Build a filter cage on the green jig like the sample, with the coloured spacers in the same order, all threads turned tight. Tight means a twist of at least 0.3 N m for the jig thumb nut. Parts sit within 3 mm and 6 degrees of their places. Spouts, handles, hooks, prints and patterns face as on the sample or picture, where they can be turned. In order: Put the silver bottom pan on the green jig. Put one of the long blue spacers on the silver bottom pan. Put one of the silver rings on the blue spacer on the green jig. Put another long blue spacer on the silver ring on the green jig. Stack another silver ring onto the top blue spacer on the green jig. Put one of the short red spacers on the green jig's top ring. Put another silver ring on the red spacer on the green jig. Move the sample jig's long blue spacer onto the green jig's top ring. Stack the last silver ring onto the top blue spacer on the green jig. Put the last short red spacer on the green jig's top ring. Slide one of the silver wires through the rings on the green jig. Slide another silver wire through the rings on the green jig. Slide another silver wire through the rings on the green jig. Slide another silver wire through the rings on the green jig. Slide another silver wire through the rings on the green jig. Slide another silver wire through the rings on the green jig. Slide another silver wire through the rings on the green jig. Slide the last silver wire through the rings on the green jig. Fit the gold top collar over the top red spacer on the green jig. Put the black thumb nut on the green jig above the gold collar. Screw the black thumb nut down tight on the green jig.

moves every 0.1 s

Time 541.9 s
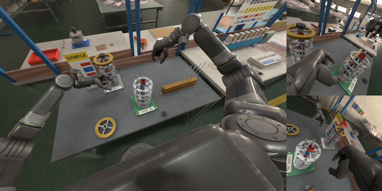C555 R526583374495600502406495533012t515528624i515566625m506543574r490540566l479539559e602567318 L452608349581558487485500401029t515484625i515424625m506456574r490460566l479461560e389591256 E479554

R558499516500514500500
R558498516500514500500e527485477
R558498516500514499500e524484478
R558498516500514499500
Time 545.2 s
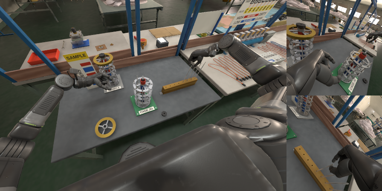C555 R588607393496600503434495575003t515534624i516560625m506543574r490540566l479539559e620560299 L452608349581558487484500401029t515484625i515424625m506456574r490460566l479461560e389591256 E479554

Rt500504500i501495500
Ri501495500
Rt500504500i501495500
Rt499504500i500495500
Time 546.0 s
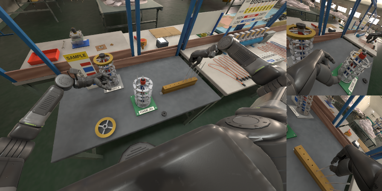C555 R588608394497600504434495575000t515537624i517553625m506543573r490540564l479539558e620561299 L452608349581558487485500401029t515484625i515424625m506456574r490460566l479461560e389591256 E479554

R499497499m500500497r500500497
R499494499m500500497r500500497l500501498
R499490499
R498485499i501492497m500500497r499501498l500501498
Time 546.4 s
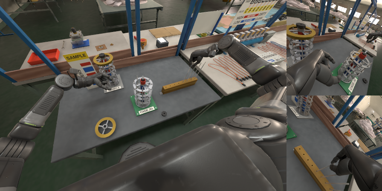C555 R588607394496600503434495575000t515538624i516554626m506543569r491540561l479540555e620560299 L452608349581558487484500401029t515484625i515424625m506456574r490460566l479461560e389591256 E479554

R498479499
R497473499
R497467499t501507498m500501499r500501499l500501499
R495463498
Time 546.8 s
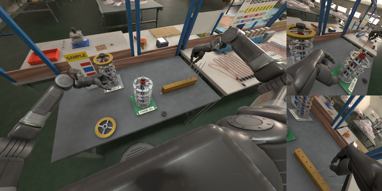C555 R587597394497600504434495575000t515538624i516554626m506544567r490541560l479540554e619559300 L452608349581558487484500401029t515484625i515424625m506456574r490460566l479461560e389591256 E479554

R493459496500499500500e498492505
R489457493500498500500
R485456490500497500500
R480458487500496500500
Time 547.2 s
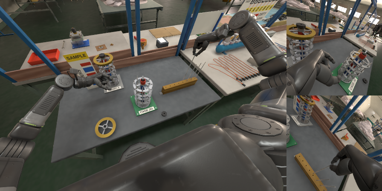C555 R583582392496600504433495574000t515538624i516554626m506544566r490541559l478541554e619556302 L452608349581558487484500401029t515484625i515424625m506456574r490460566l479461560e389591256 E479554

R475459484500495500500
R471460480500493500500
R466462477500492500500
R463464475500492500500
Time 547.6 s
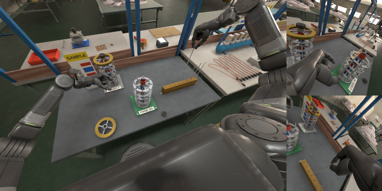C555 R572566385496600504426495568000t515538624i516554626m506544566r490541559l478541554e617555305 L452609349581558487484500401029t515484625i515424625m506456574r490460566l479461560e389591256 E479554

R461465473500492500500
R460466472500492500500
R460466472500491500500
R459467472499491500500
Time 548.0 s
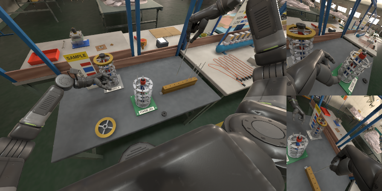C555 R557553375496600504419495559000t515538624i516554626m506544566r490541559l478541554e612554311 L452609349581558487484500401029t515484625i515424625m506456574r490460566l479461560e389591256 E479554

R458467472499491500500e481491521
R458469471500491500500e479490521
R459470471500492500500e477490521
R459473471500492501500
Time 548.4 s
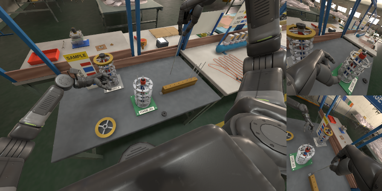C555 R541541364496600503413495549000t515538624i516554626m506544566r490541559l478541554e604551319 L452608349581558487484500401029t515484625i515424625m506456574r490460566l479461560e389591256 E479554

R459478472500492501500
R459483473500492500500
R460488473500493500500
R463494475500494500500
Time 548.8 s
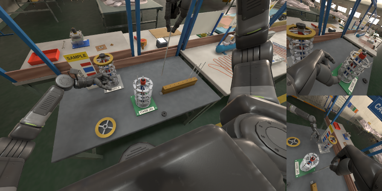C555 R526535354496600502408495540000t515538624i516554626m506544566r490541559l478541554e594548327 L452609349581558487484500401029t515484625i515424625m506456574r490460566l479461560e389591256 E479554

R467501477500495500500
R472508480499496500500
R477515483499496501500
R482519487500497501500
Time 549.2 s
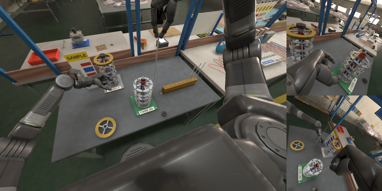C555 R514538347496600502406496534000t515538624i516554626m506544566r490541559l478541554e589549330 L452609349581558487484500401029t515484625i515424625m506456574r490460566l479461560e389591256 E479554

R487522490500498500500
R491522493500499500500
R495520495
R497516497
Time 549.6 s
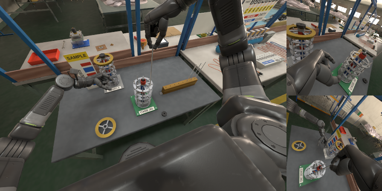C555 R510547344496600502406495532000t515538624i516554626m506544566r490541559l478541554e590554329 L452609349581558487484500401029t515484625i515424625m506456574r490460566l479461560e389591256 E479554

R499512498
R500509499
R500505499
R500502499
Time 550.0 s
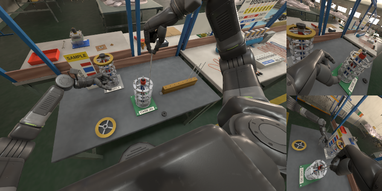C555 R510551344495600501406495533000t515538624i516554626m506544566r490541559l478541554e591556328 L452609349581558487484500401029t515484625i515424625m506456574r490460566l479461560e389591256 E479554

hold
hold
hold
hold
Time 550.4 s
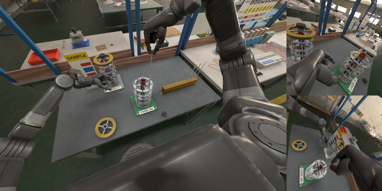C555 R510551344495600501406495533000t515538624i516554626m506544566r490541559l478541554e591556328 L452609349581558487485500401029t515484625i515424625m506456574r490460566l479461560e389591256 E479554

hold
hold
hold
R500499498
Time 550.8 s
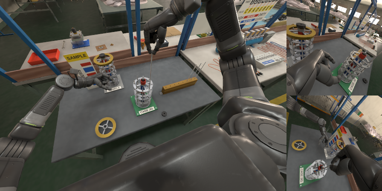C555 R510551344495600501406495533000t515538624i516554626m506544566r490541559l478541554e591556328 L452609349581558487484500401029t515484625i515424625m506456574r490460566l479461560e389591256 E479554

hold
hold
hold
R500500499
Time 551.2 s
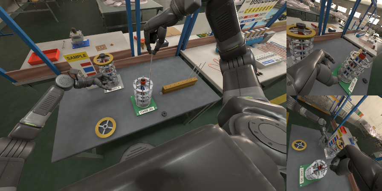C555 R510551344495600502406495532000t515538624i516554626m506544566r490541559l478541554e591556328 L452609349581558487484500401029t515484625i515424625m506456574r490460566l479461560e389591256 E479554

R500501499
R499503499
R499504499
R499504499
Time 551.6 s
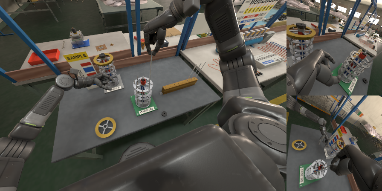C555 R510552344495600502406495533000t515538624i516554626m506544566r490541559l478541554e592557328 L452609349581558487484500401029t515484625i515424625m506456574r490460566l479461560e389591256 E479554

R500503498
R500502498
hold
hold
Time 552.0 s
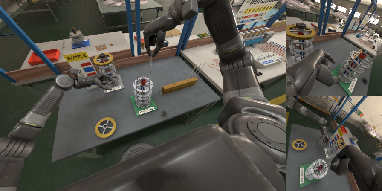C555 R510554344495600501406495532000t515538624i516554626m506544566r490541559l478541554e592558327 L452609349581558487484500401029t515484625i515424625m506456574r490460566l479461560e389591256 E479554

hold
R500502499
R501507499
R501516498
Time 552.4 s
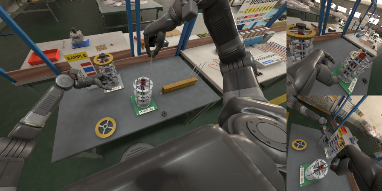C555 R510555344495600501406495532000t515538624i516554626m506544566r490541559l478541554e593558327 L452609349581558487484500401029t515484625i515424625m506456574r490460566l479461560e389591256 E479554

R501523498
R501530498
R501534499e515513487
R500537499e516513486
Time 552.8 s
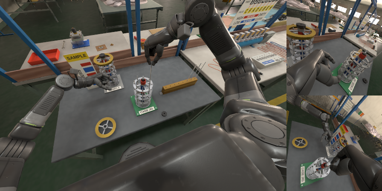C555 R510566344495600501406495533000t515538624i516554626m506544566r490541559l478541554e598563323 L452609349581558487484500401029t515484625i515424625m506456574r490460566l479461560e389591256 E479554

R500538499
R500538499
R500538498
R500538498
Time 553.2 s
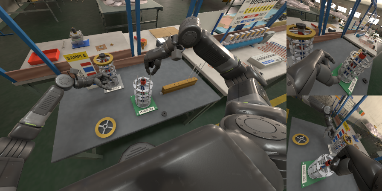C555 R510581344495600501406495532000t515538624i516554626m506544566r490541559l478541554e603568317 L452608349581558487484500401029t515484625i515424625m506456574r490460566l479461560e389591256 E479554

R500538499
R500537499
R500537499
R500532498
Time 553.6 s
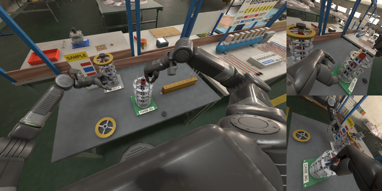C555 R510597344495600501406495532000t515538624i516554626m506544566r490541559l478541554e606573313 L452608349581558487484500401029t515484625i515424625m506456574r490460566l479461560e389591256 E479554

R500526498
R499517499
R499510499
hold
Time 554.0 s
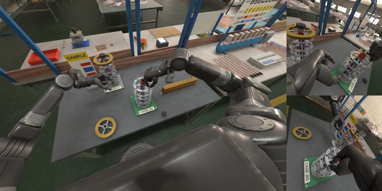C555 R510605344495600501406495532000t515538624i516554626m506544566r490541559l478541554e607575310 L452608349581558487484500401029t515484625i515424625m506456574r490460566l479461560e389591256 E479554

hold
hold
Rt502505499i501495499
R500498499t500502500i500498500
Rt500499500i500500499
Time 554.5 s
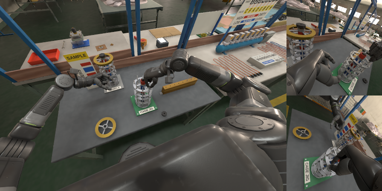C555 R510605344495600501406495532000t515538625i516554626m506544566r490541559l478541554e607575310 L452608349581558487484500401029t515484625i515424625m506456574r490460566l479461560e389591256 E479554

R500497499t500498500i500501500
Rt500498499i500502499
R500497499t500498500i499505500
R500496499t500496499i498512500m500500501r500500501l500500501
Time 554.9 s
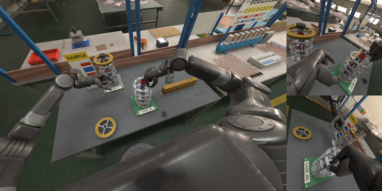C555 R510605344495600501406495532000t515535625i516553626m506544566r490541559l478541554e607575310 L452609349581558487484500401029t515484625i515424625m506456574r490460566l479461560e389591256 E479554

R500493499t500491499i498517498m500499504r500500502l500498503
R503485500t500494500i499512498m500500505r500500504
R507476503i499505499m500500505l500500503
R515467508500502500500i500499501m500499503r500500503l501500502
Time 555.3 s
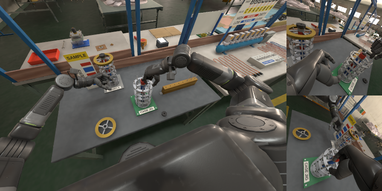C555 R511601344495600501406495533013t515528624i515567625m506544570r490541562l478539556e607573311 L452609349581558487484500401029t515484625i515424625m506456574r490460566l479461560e389591256 E479554

R522463513500503500500m500500502
R532464518500504500500m500500502r500500502l501499502
R539469522500505500500
R545479525500505500500r500499501
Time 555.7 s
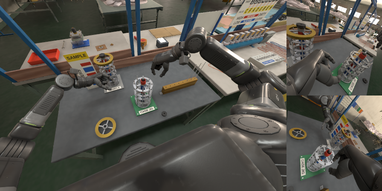C555 R523587351495600502407495537012t515528625i515566626m507543574r490541565l479539559e612565308 L452609349581558487484500401029t515484625i515424625m506456574r490460566l479461560e389591256 E479554

R548487528500504500500r500499501
R550494529500503499500
R551497530500503499500
R551499530500504500500
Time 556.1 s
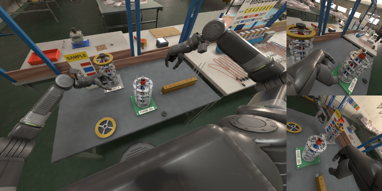C555 R542583363496600502409495542012t515528625i515565626m507543574r490540566l479539559e619559302 L452608349581558487485500401029t515484625i515424625m506456574r490460566l479461560e389591256 E479554

R551498530501504500500
R551498530501504500500
R550498529500503499500
R550499529500503499500
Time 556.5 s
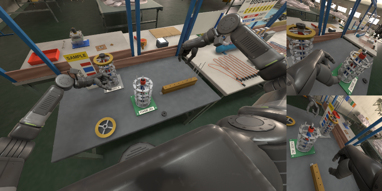C555 R563583375495600502412495547012t515528625i515565626m507543574r490540566l479539559e620557299 L452608349581558487485500401029t515484625i515424625m506456574r490460566l479461560e389591256 E479554

R550500530500504499500
R550501530501504500500e492503512
R548504528501504500500
R544512525500503499500
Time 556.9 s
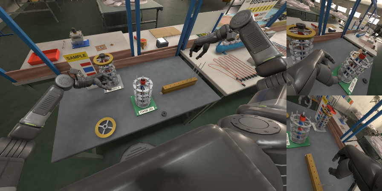C555 R583584387495600503414494551012t515528625i515565626m507544574r490540566l479539559e617558303 L452609349581558487485500401029t515484625i515424625m506456574r490460566l479461560e389591256 E479554

R538522522500503499500
R530531518500503499500
R523533514501503499500
R515526508
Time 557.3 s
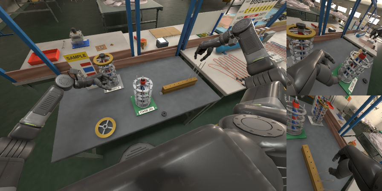C555 R596595395495600503416494554012t515528625i515565626m507544574r490540566l479539559e613562309 L452609349581558487485500401029t515484625i515424625m506456574r490460566l479461560e389591256 E479554

R509516504500502499500
R504507501500501499500
R501502500
hold
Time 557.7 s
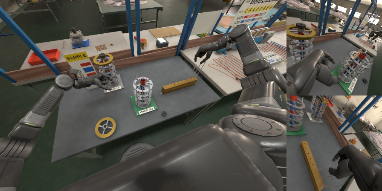C555 R598600397496600503417495555012t515528625i515565626m507543574r490540566l479539559e611564310 L452609349581558487484500401029t515484625i515424625m506456574r490460566l479461560e389591256 E479554

hold
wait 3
R499497499
hold
hold
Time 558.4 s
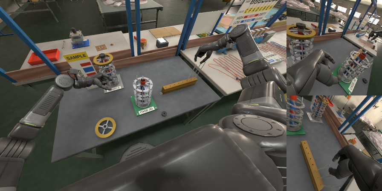C555 R598600397496600503417495555012t515528625i515565626m507543574r490540566l479539559e611564310 L452609349581558487484500401029t515484625i515424625m506456574r490460566l479461560e389591256 E479554

hold
R497506499t500506500i500494500
R496514500
R496518500t501506500i501493500
R498515499t500506500i501493500
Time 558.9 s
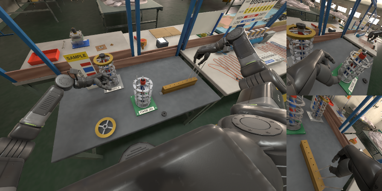C555 R597605397496600503417495555004t515533625i515560626m507544574r490540566l479539559e611565310 L452609349581558487484500401029t515484625i515424625m506456574r490460566l479461560e389591256 E479554

R499511498t500505500i501494500
R500507498t500505500i501493500
Rt500506499i501495499
Rt500503499
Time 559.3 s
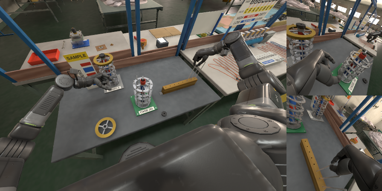C555 R597608397496600503417495555000t515538625i517554626m507544574r490540566l479539559e611567310 L452609349581558487484500401029t515484625i515424625m506456574r490460566l479461560e389591256 E479554

Rt501506497i501493497m500500498r500500498l500501498
Rt501506498m500500497r500500497l500500497
Rt501508498i501493498m500500497
Rt501507498m500500497r500500497l500500498
Rm500500497r500500497l501501498
hold
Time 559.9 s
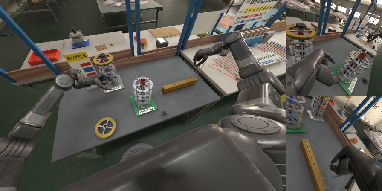C555 R597608397496600503417495555000t515538624i517554626m507544570r490540562l479540556e611567310 L452609349581558487484500401029t515484625i515424625m506456574r490460566l479461560e389591256 E479554

R499498499m500500497r500501498l500501498
R499494499
R498490499
R498484499
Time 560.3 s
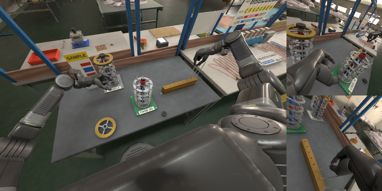C555 R597607397496600503417495555000t515538624i517554626m507544567r490541560l478540554e610566310 L452609349581558487484500401029t515484625i515424625m506456574r490460566l479461560e389591256 E479554

R498479499
R498472499
R496466499
R494462498
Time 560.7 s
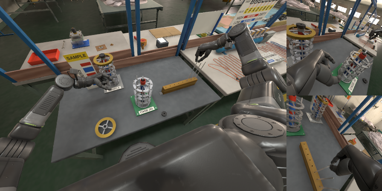C555 R597597398496600503417495555000t515538624i517554626m507544567r490541560l478540554e610563311 L452609349581558487484500401029t515484625i515424625m506456574r490460566l479461560e389591256 E479554

R490459496
R486458495
R481458493
R474460491e501490500
